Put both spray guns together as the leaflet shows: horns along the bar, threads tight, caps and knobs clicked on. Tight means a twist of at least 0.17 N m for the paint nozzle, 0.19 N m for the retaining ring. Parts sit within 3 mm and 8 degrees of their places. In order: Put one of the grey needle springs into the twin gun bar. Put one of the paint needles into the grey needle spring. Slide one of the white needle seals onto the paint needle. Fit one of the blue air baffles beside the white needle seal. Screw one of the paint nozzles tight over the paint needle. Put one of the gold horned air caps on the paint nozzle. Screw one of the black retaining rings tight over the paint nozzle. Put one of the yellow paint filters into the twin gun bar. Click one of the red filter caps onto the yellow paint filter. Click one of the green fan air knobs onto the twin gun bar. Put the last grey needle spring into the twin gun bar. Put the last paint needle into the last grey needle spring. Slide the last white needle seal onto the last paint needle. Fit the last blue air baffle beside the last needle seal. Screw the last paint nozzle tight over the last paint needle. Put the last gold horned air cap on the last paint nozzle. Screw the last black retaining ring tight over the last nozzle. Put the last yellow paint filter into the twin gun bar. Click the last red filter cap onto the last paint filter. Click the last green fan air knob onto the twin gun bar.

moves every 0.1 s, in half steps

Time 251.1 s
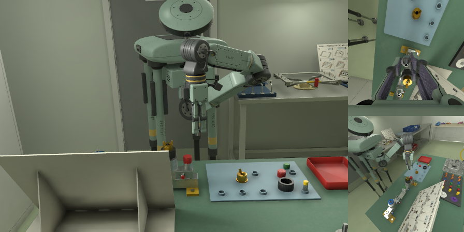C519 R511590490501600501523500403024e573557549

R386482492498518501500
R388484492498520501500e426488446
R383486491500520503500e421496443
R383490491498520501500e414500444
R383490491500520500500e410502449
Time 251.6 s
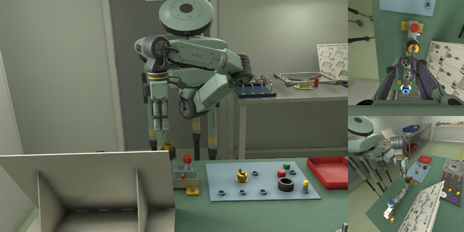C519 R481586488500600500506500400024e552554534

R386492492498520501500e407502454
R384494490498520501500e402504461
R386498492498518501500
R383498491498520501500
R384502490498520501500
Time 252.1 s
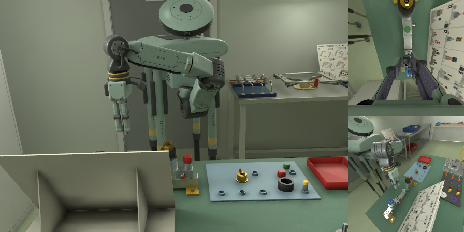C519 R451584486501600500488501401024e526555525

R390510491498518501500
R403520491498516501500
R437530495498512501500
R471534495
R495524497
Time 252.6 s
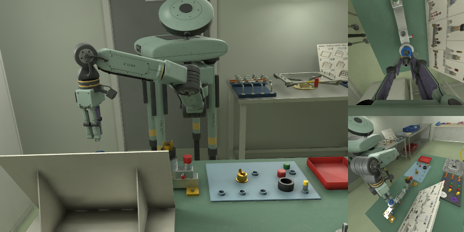C519 R431590485501600500476500403024e507559522

hold
R500500500
hold
R500502500
R500512500
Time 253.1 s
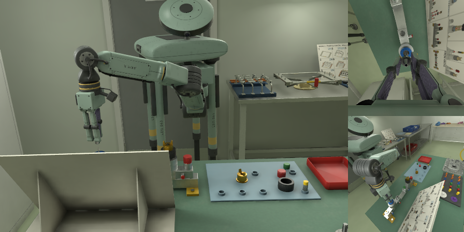C519 R431591485500600500476500403024e508559522

R502522499
R502524499
R502522499
R500526500
R500530500
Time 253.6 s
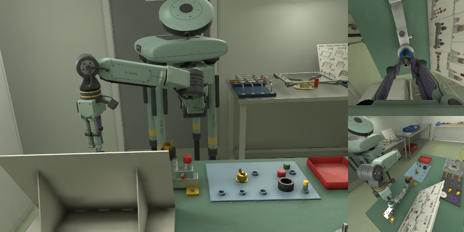C519 R431598485500600500476500403024e510561521

R500528500
R500522500
R500516500
R501512502
hold
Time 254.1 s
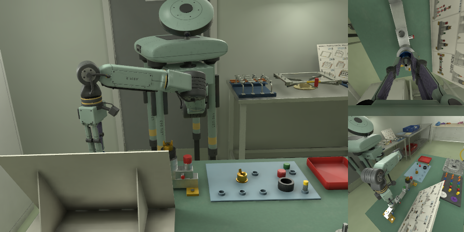C519 R431603485500600500476500403024e512563519

R500502500
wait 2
R500502500500528500490
R500502500500558500500
R500502500500588500500
R500502500500606500500
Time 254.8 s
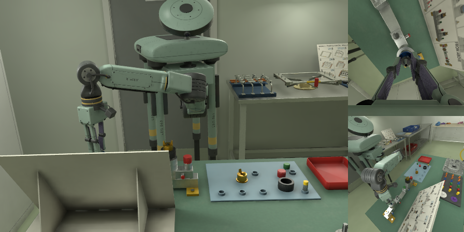C519 R431603485500600500444500417024e512565518

R500502500500614500500
R500502500500616500500e497528487
R500502500500618500500
R500502500500620500500
R500502500500618500500
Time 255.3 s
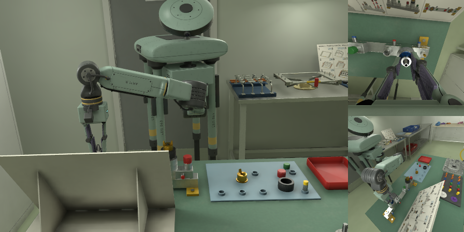C519 R431603485500600500400500505024e511571516

R500502500500618500500
R500502500500616500500
R500502500500618500500
R500502500500618500500
R500502500500618500500e500500500
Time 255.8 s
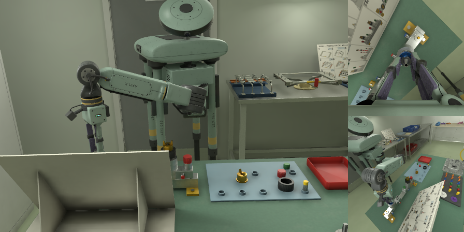C519 R431603485500600500453500588023e510574514

R500502500500618500500
R500502500500616500500
R500500500500616500500
R500500500500616500500e503492503
R500500500500618500500
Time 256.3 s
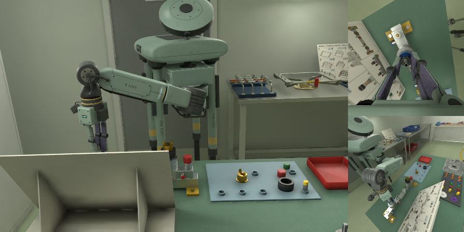C519 R431603485500600500553500585023e510575514

R501500502500618500500
R501500502500618500500
R501500502500618500500e503490503
R500500500500618500500
R500500500500618500500
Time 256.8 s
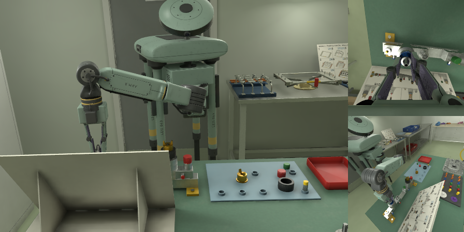C519 R431603485500600500600500498023e510574515

R500500500500618500500
R500500500500614500500
R500500500500594500500
R502500499500566500510
R502500499500526500507
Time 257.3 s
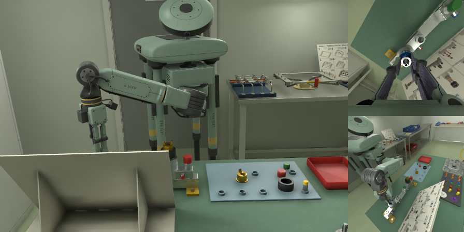C519 R431603485500600500562500422024e509577514

R500500500500482500500
R498500501500438500500
R500500500500406500500
R502500499500392500500
R500500500500388500500
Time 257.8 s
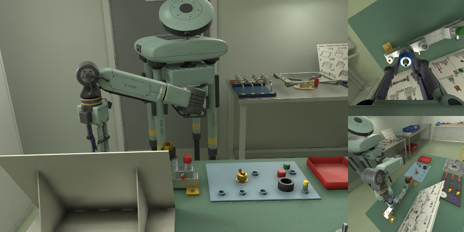C519 R431603485500600500594500465031e510575514

R500500500500388500500
R500500500500390500500
R500500500500388500500
R500500500498388501500
R500500500498388501500
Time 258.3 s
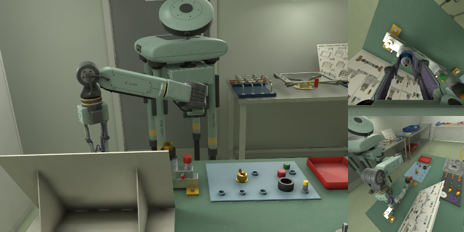C519 R431603485500600500580500560031e511571516

R500500500500390500500
R498498501500388500500
R500500500500386500500
R500500500500388500500
R500500500501390502500
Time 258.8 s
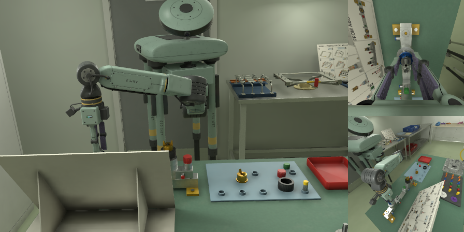C519 R431603485500600500494500600031e511566518

R500500500501390502500
R502500499500388500500e504492505
R500500500500388500500
R500500500500390500500e501498502
R500498500500388500500e500506497
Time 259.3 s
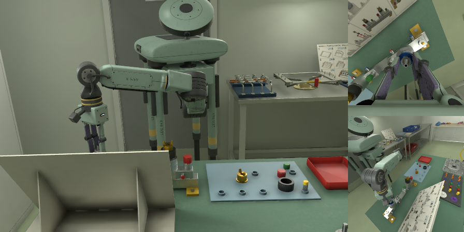C519 R431603485500600500414500551031e512563519

R500500500500388500500
R500500500500390500500e500494503
R501500502500388500500e499502498
R500500500500390500500
R500500500500394500484e498498501
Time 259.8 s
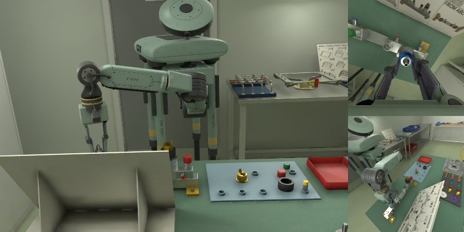C519 R431603485500600500410500456031e512564519

R500498500500420500500
R500500500500452500500
R500500500500478500500
hold
hold
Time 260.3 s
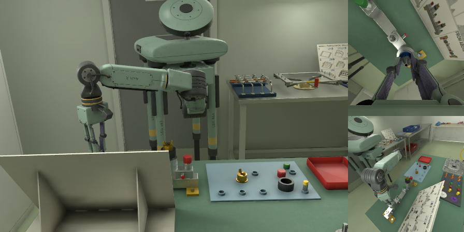C519 R431603485500600500435500424024e512563520

hold
hold
R500502500500528500500
R500502500500558500500
R500502500500586500500
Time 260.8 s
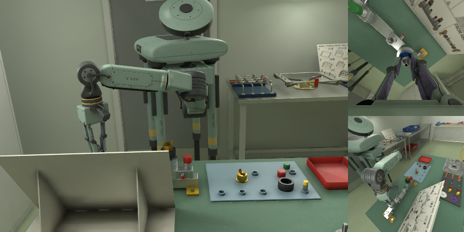C519 R431603485500600500422500438023e512564519

R500502500500604500500
R500502500500616500500
R500502500500616500500
R500502500500614500500
R500502500500616500500
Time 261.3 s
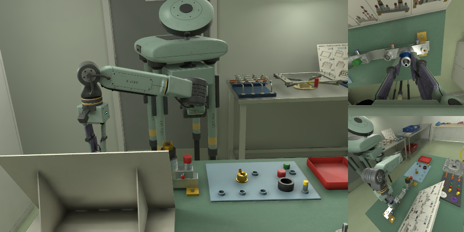C519 R431603485500600500404500530023e512569517

R500502500500616500500
R500502500500614500500
R500502500500614500500
R500502500500616500500
R500502500500618500500
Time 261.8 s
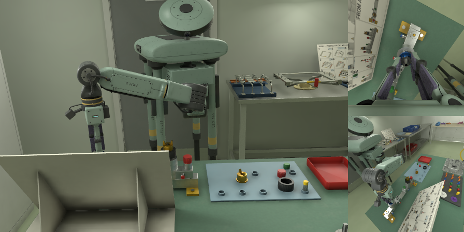C519 R431603485500600500475500597023e511573515

R500502500500616500500
R500502500500614500500e500500500
R500502500500616500500
R501502502500616500500
R501502502500616500500
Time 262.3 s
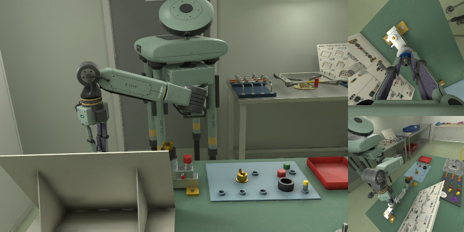C519 R431603485500600500570500571023e510575514

R501502502500616500500e501494502
R501502502500616500500
R501502502500616500500
R500502500500616500500
R500502500500616500500e503490503
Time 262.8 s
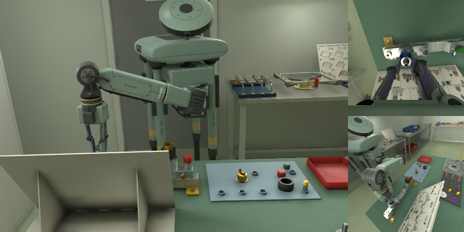C519 R431603485500600500597500477023e510575514

R500502500500612500500
R500500500500592500500
R502500499500568500510
R502500499500526500508
R500500500500484500500
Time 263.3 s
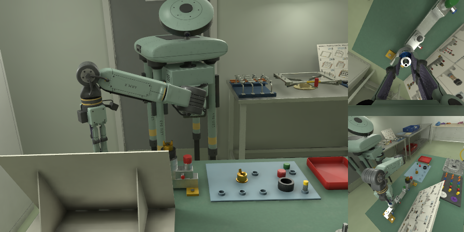C519 R431603485500600500561500420027e510575514

R500500500500438500500
R500500500500406500500
R500500500500394500500
R500500500500390500500
R500500500500386500500
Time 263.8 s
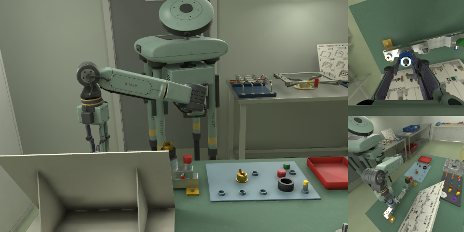C519 R431603485500600500599500484031e511572515

R500500500500388500500
R500500500500388500500
R500500500500390500500
R500500500500388500500e504476512
R500500500500390500500
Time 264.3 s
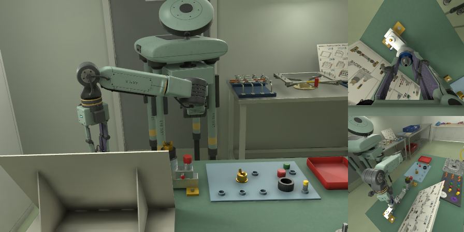C519 R431603485500600500567500574031e511567517

R500498500500390500500
R500500500500388500500
R500500500500386500500e504496502
R500500500500386500500
R500500500500390500500e501498502
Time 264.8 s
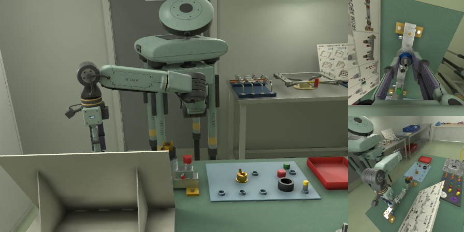C519 R431603485500600500476500597031e512564519

R500500500500388500500e502504499
R500500500500388500500
R500500500500390500500e502502499
R500498500500388500500e500504497
R500500500500388500500
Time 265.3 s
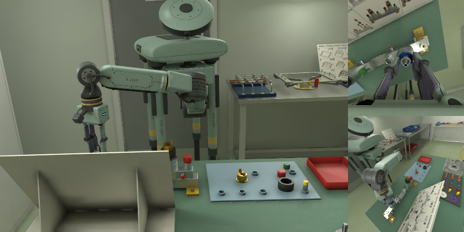C519 R431603485500600500405500532031e512564519

R502500499500390500500e501498502
R501500502500388500500e500502500
R500500500500390500500
R500500500500396500483e497504497
R498498501500422500500
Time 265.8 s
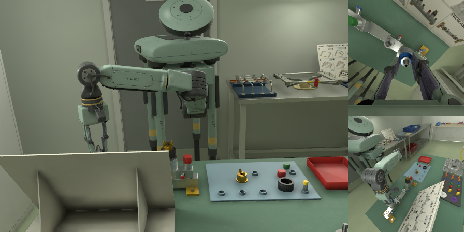C519 R431603485500600500420500441030e512564519

R500502500500452500500
R500502500500478500500
hold
hold
R500502500500528500500
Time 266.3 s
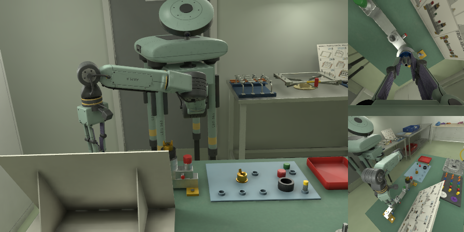C519 R431603485500600500435500424023e512564519

R500502500500558500500
R500500500500586500500
R500500500500604500500
R500500500500616500500
R500500500500616500500
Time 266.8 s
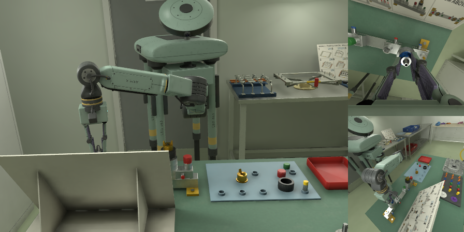C519 R431603485500600500401500489023e512568517

R500500500500616500500
R500500500500618500500
R500500500500616500500
R500500500500614500500
R500500500500618500500e495522491
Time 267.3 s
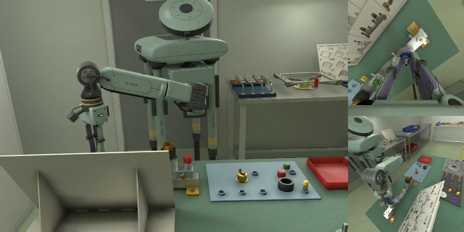C519 R431603485500600500438500579023e511572515

R500500500500618500500
R498500501500616500500
R498500501500614500500e503494503
R500500500500616500500
R500500500500616500500
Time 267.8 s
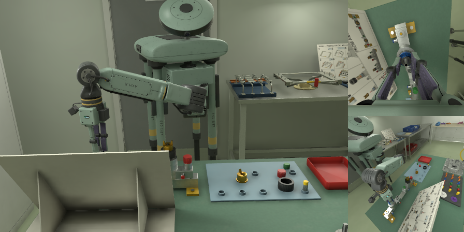C519 R431603485500600500536500593023e510574515

R500500500500616500500
R501500502500614500500e501494502
R501500502500616500500
R501500502500618500500
R501500502500616500500
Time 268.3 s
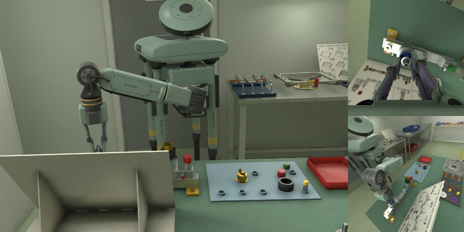C519 R431603485500600500599500517023e510575514

R501500502500616500500e503490503
R501500502500616500500
R501500502500614500500
R500498500500594500500
R500498500500568500510
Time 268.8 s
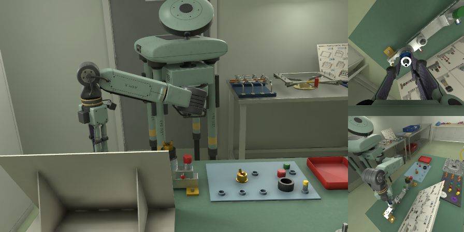C519 R431603485500600500570500429023e510575514

R500498500500526500508
R500500500500482500500
R500502500500436500500
R502500499500404500500
R502498499502388499500
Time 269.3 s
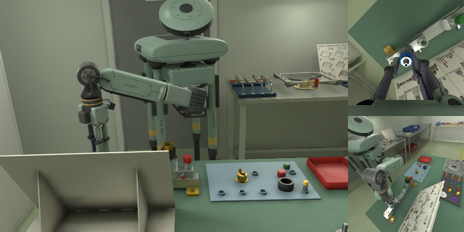C519 R431603485499600500586500449031e510574514

R500500500502386499500
R498500501500384500500
R500500500500384500500
R500500500500384500500
R500500500500382500500
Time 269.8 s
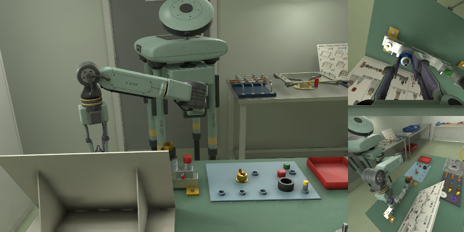C519 R431603485500600500588500547032e511570516

R500500500500384500500e504474512
R500500500500384500500
R500500500500384500500
R500500500500384500500
R500498500500384500500e505490506
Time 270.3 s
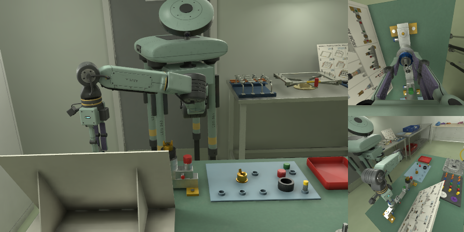C519 R431603485500600500506500600031e512564519

R502498499500382500500e503500500
R500500500500384500500
R500502500500384500500e502502499
R500500500500382500500
R500500500500386500500e501498502
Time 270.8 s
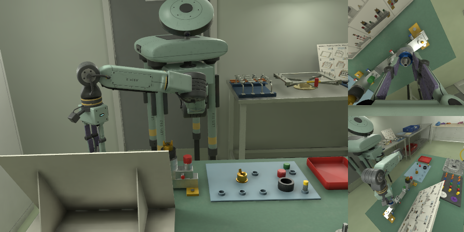C519 R431603485500600500416500555032e512564519

R500498500500386500500e499504498
R500500500500384500500
R500500500500382500500e500502500
R500500500500384500500e500504497
R500500500500386500500
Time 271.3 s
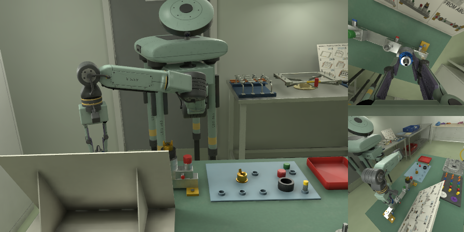C519 R431603485500600500409500458031e512564519

R500500500500388500483e499502498
R501500502500418500500
R500502500500450500500
R502500499500478500500
hold
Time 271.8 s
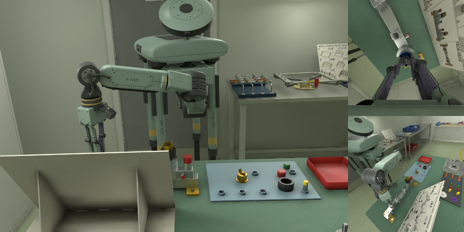C519 R431603485500600500452500412024e512564519

hold
hold
hold
R500500500500528500500
R500500500500558500500
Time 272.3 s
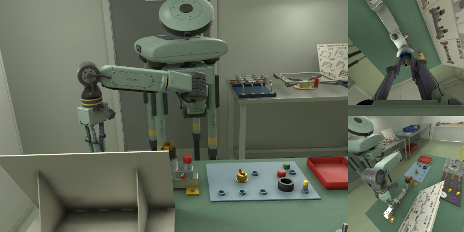C519 R431603485500600500441500419023e512564519

R500500500500584500500
R500500500500602500500e494524487
R500500500500610500500
R500500500500612500500
R500498500500616500500
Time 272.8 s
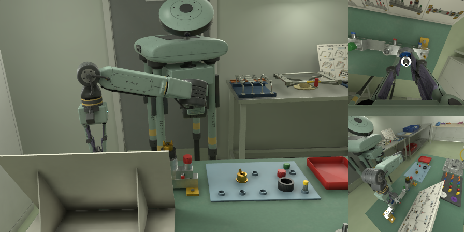C519 R431603485500600500400500497023e511569516

R500498500500614500500
R500498500500614500500
R500498500500614500500
R500498500500612500500
R500498500500614500500
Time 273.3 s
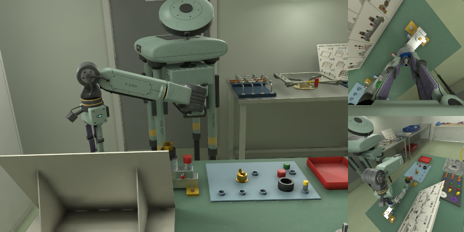C519 R431603485500600500445500583023e511573515

R500498500500612500500
R500498500500614500500e500500500
R500498500500614500500
R500498500500614500500
R501498502500614500500
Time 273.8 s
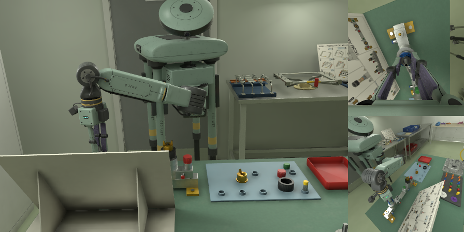C519 R431603485500600500541500591023e510575514

R501498502500614500500e503494503
R501498502500616500500e504486505
R500498500500616500500
R500498500500614500500
R501498502500616500500e500498500
